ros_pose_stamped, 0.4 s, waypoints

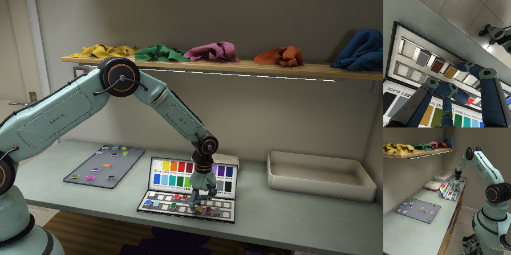R 341 -458 850, 0 0 -100, -5 100 0, 46, tips 0 28 102, 28 16 147, -28 16 147. Base. Camera -494 -592 1476, 91 20 -36, 22 -98 2
pose: {position: {x: 0.3406, y: -0.4576, z: 0.8495}, orientation: {x: 0.025, y: -1.000, z: 0.001, w: 0.001}}
gripper: {position: 0.0459}
thumb: {thumb_x: 0.0000, thumb_y: 0.0283, thumb_z: 0.1025}
index: {index_x: 0.0280, index_y: 0.0162, index_z: 0.1467}
middle: {middle_x: -0.0278, middle_y: 0.0163, middle_z: 0.1469}
base: {forward: 0.0000, left: 0.0000, turn_left: 0.000}

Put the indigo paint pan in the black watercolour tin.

pose: {position: {x: 0.3419, y: -0.3881, z: 0.8772}, orientation: {x: 0.025, y: -1.000, z: 0.001, w: 0.001}}
gripper: {position: 0.0457}
thumb: {thumb_x: 0.0000, thumb_y: 0.0283, thumb_z: 0.1022}
index: {index_x: 0.0284, index_y: 0.0160, index_z: 0.1467}
middle: {middle_x: -0.0282, middle_y: 0.0161, middle_z: 0.1469}
base: {forward: 0.0000, left: -0.0002, turn_left: 0.000}
